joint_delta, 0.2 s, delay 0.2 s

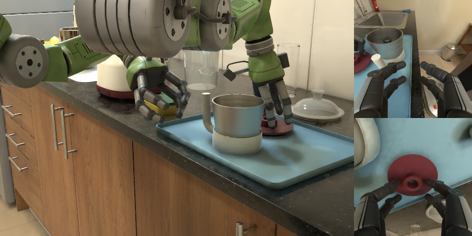R joints -22 13 58 26 21 -109 7, 610 -44 36, 20 -17 -96, 65 76 0, 52, tips 18 -34 147, 18 34 147, -18 34 147, -18 -34 147. L joints 14 -26 60 64 122 -150 57, 397 71 72, -13 -85 -51, -99 15 -1, 29, tips 19 22 147, 18 -23 146, -18 -22 147, -18 23 146. Torso joints 787. Base. Camera -192 -585 333, 65 70 -30, 73 -68 -1

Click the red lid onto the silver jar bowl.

R500500500500500500500482t500512498i500485497m500485497r500515497 L500500500500500500500501t500500499i500500501m500500500r500500500 B500500500
